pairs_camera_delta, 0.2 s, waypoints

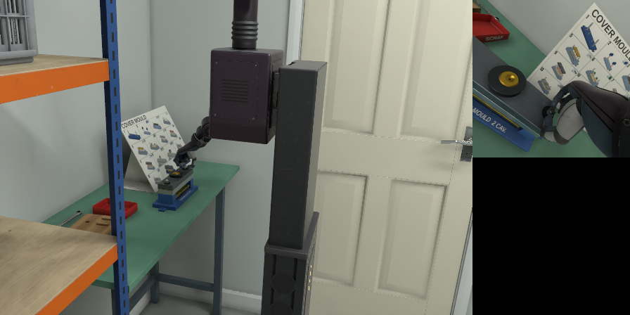R -202 43 1772, -3 95 30, -95 -11 28, 10, tips 14 23 90, 15 56 91, 6 36 57, -8 34 50, -18 34 45. Base. Camera 663, 4 -95 -30

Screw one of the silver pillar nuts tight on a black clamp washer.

position x=+1 y=-1 z=+2 rotation rx=+0.2 ry=-6.7 rz=-2.0 grip=-1 thumb thumb_x=+0 thumb_y=+0 thumb_z=+0 index index_x=+0 index_y=+0 index_z=+0 middle middle_x=+0 middle_y=+0 middle_z=+4 ring ring_x=+0 ring_y=+0 ring_z=+4 little little_x=+0 little_y=+0 little_z=+2 | base forward=+0 left=+0 turn_left=+0.0
